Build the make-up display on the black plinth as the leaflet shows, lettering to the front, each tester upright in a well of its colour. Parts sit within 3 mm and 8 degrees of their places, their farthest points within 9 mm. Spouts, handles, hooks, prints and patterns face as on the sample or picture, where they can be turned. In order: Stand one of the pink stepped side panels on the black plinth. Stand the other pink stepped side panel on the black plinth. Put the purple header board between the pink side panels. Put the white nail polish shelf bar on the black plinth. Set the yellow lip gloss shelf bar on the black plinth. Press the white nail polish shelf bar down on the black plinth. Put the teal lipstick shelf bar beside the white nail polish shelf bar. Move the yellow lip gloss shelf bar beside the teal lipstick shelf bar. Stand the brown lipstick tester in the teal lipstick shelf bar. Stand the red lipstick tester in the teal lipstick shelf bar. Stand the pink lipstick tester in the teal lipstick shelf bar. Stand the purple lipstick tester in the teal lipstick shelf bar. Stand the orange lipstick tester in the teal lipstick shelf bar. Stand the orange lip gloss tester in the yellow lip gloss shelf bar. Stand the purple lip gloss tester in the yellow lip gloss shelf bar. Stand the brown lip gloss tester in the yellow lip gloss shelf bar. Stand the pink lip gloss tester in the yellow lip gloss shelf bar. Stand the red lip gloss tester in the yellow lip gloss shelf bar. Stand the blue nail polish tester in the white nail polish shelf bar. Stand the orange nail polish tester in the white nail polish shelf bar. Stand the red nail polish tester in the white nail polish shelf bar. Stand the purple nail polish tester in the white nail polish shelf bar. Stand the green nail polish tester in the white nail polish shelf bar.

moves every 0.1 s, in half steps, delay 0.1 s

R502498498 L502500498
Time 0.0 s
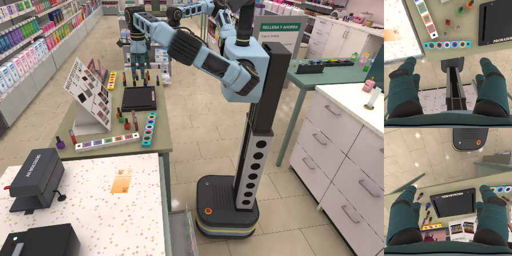C536 R481613583500600500498500400112t519434631i519566631m481566631r481434631e545554625 L450601492500600500502500600112t519566631i519434631m481434631r481566631e500559436

R502494498 L502496498
R502486498e498486498 L502486498e498488502
R504472498e498472498 L504472498e498474502
R504456498e498456498 L504456498e498458502
R504442498e498448498 L504442498e500448502
R502432498e498442496 L504432498e500444504
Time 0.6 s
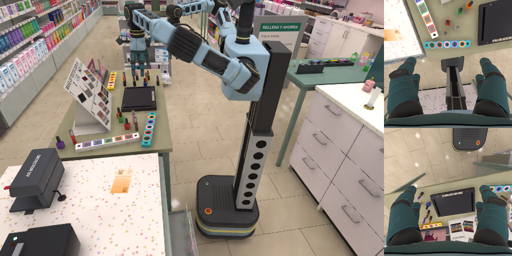C536 R481609583500600500498500400112t519434631i519566631m481566631r481434631e545550625 L450598492500600500502500600112t519566631i519434631m481434631r481566631e500556436

R502434498e498442496 L502434498e500444504
R502440500e498442498 L502440498e498446504
R502444498e498444498 L502444498e498446502
R502444498e498444498 L502446498e498446502
R504448498e496446498 L504448498e498448500
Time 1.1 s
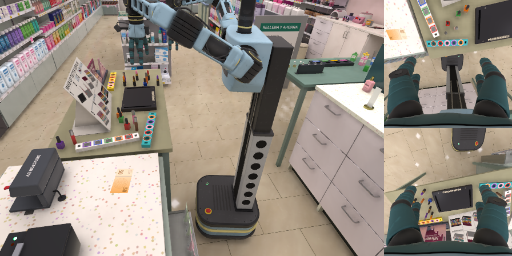C536 R481597583500600500498500400112t519434631i519566631m481566631r481434631e546539625 L450585492500600500502500600112t519566631i519434631m481434631r481566631e500544436

R504448498e498446500 L504448498e498448500
R504446498e498444498 L504444498e498446502
R502444498e496444498 L502446498e498446502
R502442498e498442498 L502444498e498446502
R502444498e496444498 L502446498e498446502
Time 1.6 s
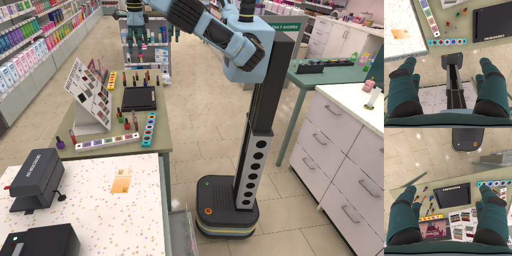C536 R481586583500600500498500400112t519434631i519566631m481566631r481434631e546528625 L450574492500600500502500600112t519566631i519434631m481434631r481566631e500533436

R504444498e498444498 L504444498e498446502
R504452498e496446500 L504450498e498448500
R504462498e496454500 L504462498e498456498
Re496470500 Le498472498
L502490498
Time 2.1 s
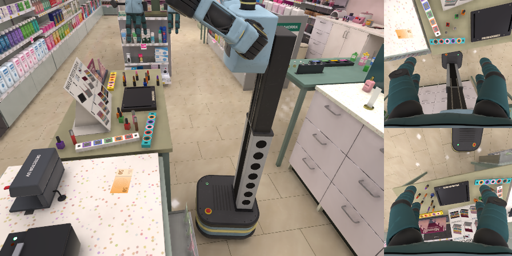C536 R481575583500600500498500400112t519434631i519566631m481566631r481434631e545517625 L450564492500600500502500600112t519566631i519434631m481434631r481566631e500522436

hold
R502496498
hold
hold
hold
B501499501
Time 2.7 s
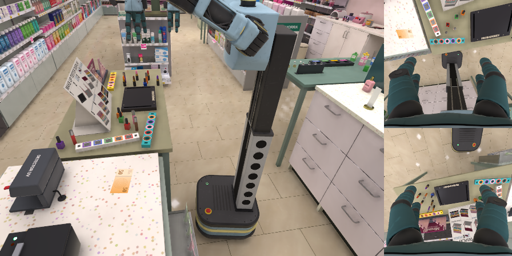C536 R481574583500600500498500400112t519434631i519566631m481566631r481434631e545515625 L450563492500600500502500600112t519566631i519434631m481434631r481566631e500521436

B502494504
B505488508
B508481513
L500500506 B512474518
B515467522
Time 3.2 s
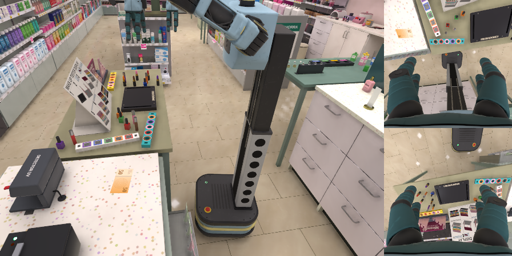C536 R478574585500600500500500400112t519434631i519566631m481566631r481434631e541515629 L449563493500600500500500600112t519566631i519434631m481434631r481566631e500521439

B517462526
B519457530
B522453534
B524448536
B526445538
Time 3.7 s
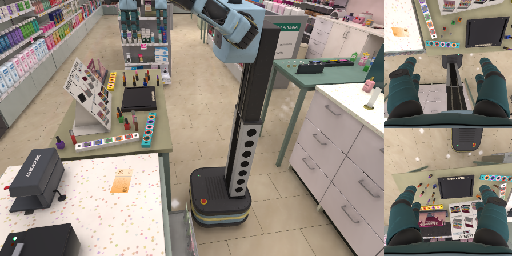C536 R461574596500600500510500401112t519434631i519566631m481566631r481434631e519515646 L441563502500600500489500599112t519566631i519434631m481434631r481566631e498521453

R500500502 B527442540
B528441542
B528439543
B529439543
B529439542
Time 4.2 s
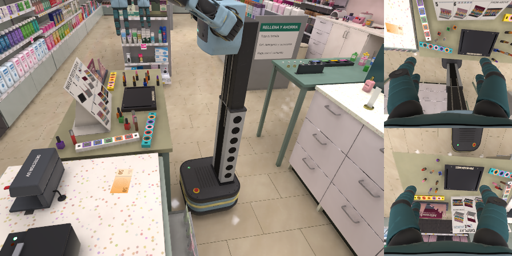C536 R433574609500600500525500403112t519434631i519566631m481566631r481434631e484515667 L429563513500600500474500597112t519566631i519434631m481434631r481566631e493521473

B528440542
B527442541
B526445539
B524448536
B522452533
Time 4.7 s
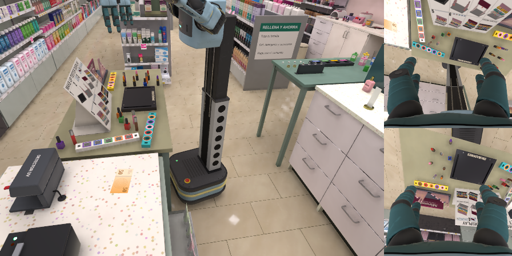C536 R404574618500600500540499408112t519434631i519566631m481566631r481434631e446515682 L415563522500600500460500592112t519566631i519434631m481434631r481566631e484521491

B520457530
B517462527
B514467523
B512473518
B509480514
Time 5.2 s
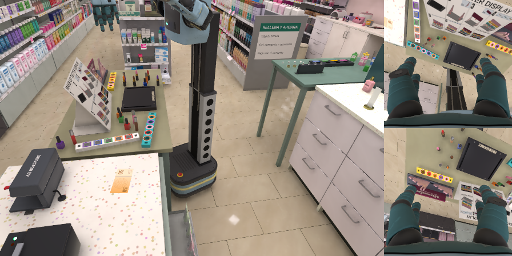C536 R383574621501600500550499413112t519434631i519566631m481566631r481434631e418515689 L404563526500600500450500587112t519566631i519434631m481434631r481566631e477521504

B506487509
B503494505
hold
hold
hold
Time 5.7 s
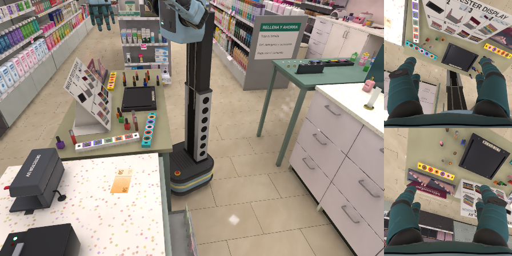C536 R378574621500600500552499415112t519434631i519566631m481566631r481434631e410515691 L401563527500600500447500585112t519566631i519434631m481434631r481566631e475521507

hold
hold
hold
hold
hold
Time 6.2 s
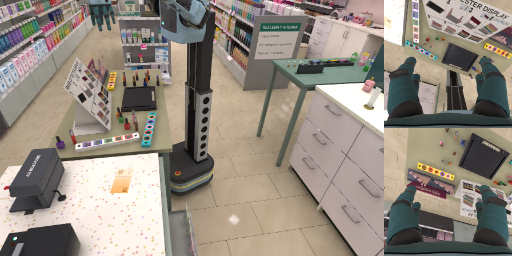C536 R378574621500600500552499415112t519434631i519566631m481566631r481434631e410515691 L401563527500600500447500585112t519566631i519434631m481434631r481566631e474521507

hold
hold
R504500496498500500500
R506502490492498498500
R507506480484496497500e500502502
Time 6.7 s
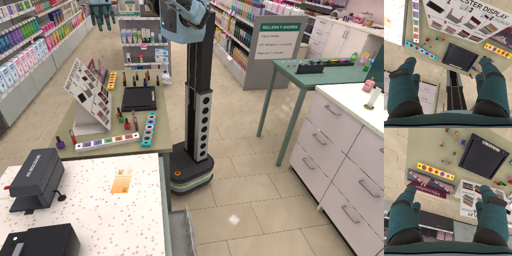C536 R378574620500600500552499415112t519434631i519566631m481566631r481434631e410515691 L402563527500600500447500585112t519566631i519434631m481434631r481566631e474521507

R513508468476494493500e502504506
R516508455466492491500e502504508
R518506443458492491500e502510512
R518500431448492492500e503514516
R515494421438494492500e503518518
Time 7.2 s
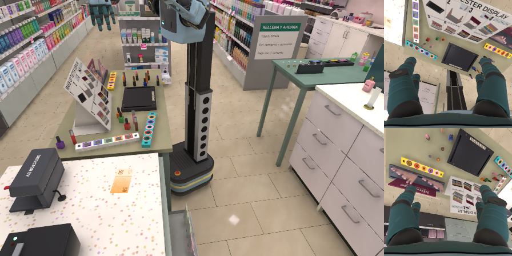C536 R380576613505598482555482419112t519434631i519566631m481566631r481434631e410516692 L401563527500600500447500585112t519566631i519434631m481434631r481566631e474521507

R509482412430498494500e503520522
R501470408422504497500e503524524
R487454408416510501500e503528526
R471440417410520505500e505532528
R450430430410532509500e505534530
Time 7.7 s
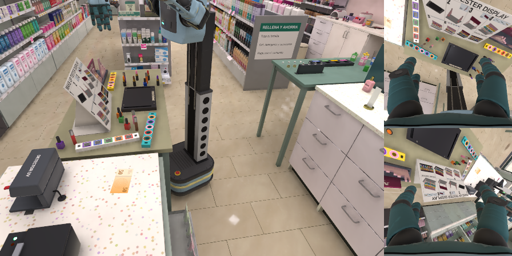C536 R381572595509579439555445437112t519434631i519566631m481566631r481434631e411520696 L401563527500600500447500585112t519566631i519434631m481434631r481566631e474521507

R426426451412548513500e505536530
R401428477418562515500e503542530
R380440512429578516500
R364464549442590514500e501548528
R359498587458604509500e501548526
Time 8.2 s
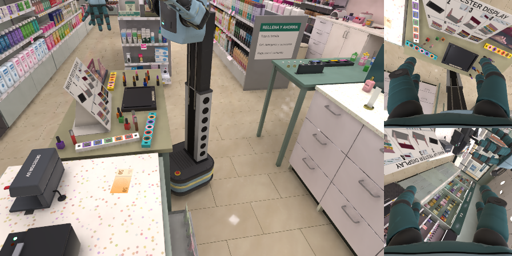C536 R364557584477531408545419462112t519434631i519566631m481566631r481434631e412527702 L401563527500600500447500585112t519566631i519434631m481434631r481566631e474521507

R364538625480614503500e499550522
R385584658502620492500e499552522
R416626687525622479500e495556516
R459666710551618460500e495564516
R505700714574604435500e491588516
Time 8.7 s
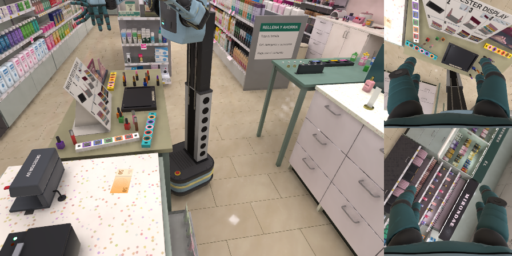C536 R336565610418519446513414451112t519434631i519566631m481566631r481434631e413537707 L401563527500600500447500585112t519566631i519434631m481434631r481566631e474521507

R538702669579568415500e480604505
R545676582563524410500
R534632493539484417500e451616472
R519592425520456429500e440598452
R514556383508438442500e434570436
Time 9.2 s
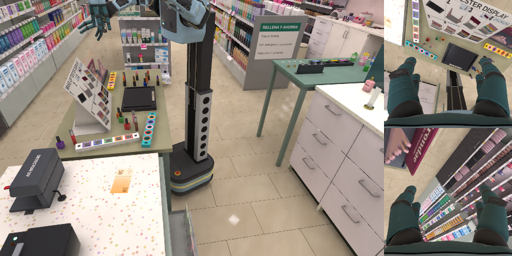C536 R338602639429570500454453425112t519434631i519566631m481566631r481434631e409554708 L401563528500600500447500585112t519566631i519434631m481434631r481566631e474521507

R515524359502428454500e429542424
R519496351501422464500e429516418
R521474353499418474500e433492416
R521460361501418482500e437476412
R520450381506420490500e445462416
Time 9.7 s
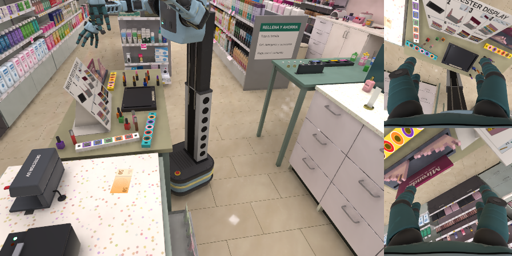C536 R342608609465590475488469406112t519434631i519566631m481566631r481434631e393562690 L401563527500600500447500585112t519566631i519434631m481434631r481566631e475520507

R517448411514420496500e455452425
R512452452524420499500e468444437 L504500500e496504502
R510462492532424499500e480444455
R507474526538430497500e489450468
R506482548538436495500e493458476
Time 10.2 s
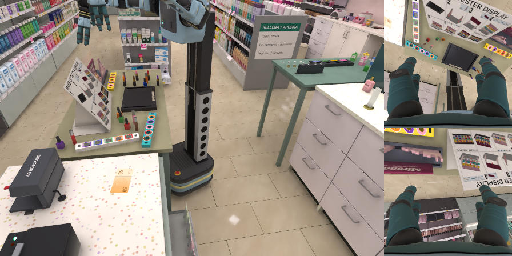C536 R345600596484595475539482410112t519434631i519566631m481566631r481434631e387552679 L401563527500600500447500585112t519566631i519434631m481434631r481566631e475521507

R504488560536444493500e498468486
R506490560532452491500e498476488
R508492556528460489500e500484494
R508492548524466489500e500486494
R507492536518474491500e498488490
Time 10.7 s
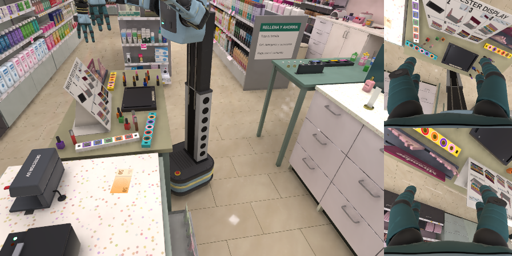C536 R346598607495600492567497426112t519434631i519566631m481566631r481434631e387547678 L401563527500600500447500585112t519566631i519434631m481434631r481566631e475521507

R507494526512482494500e498492492
R506496514508490496500e498494492
R504498508
hold
hold
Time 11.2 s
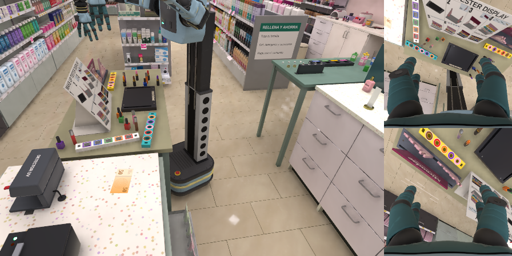C536 R347597612500600500576500435112t519434631i519566631m481566631r481434631e387546677 L401563527500600500447500585112t519566631i519434631m481434631r481566631e475520507

hold
hold
hold
R508496498
hold
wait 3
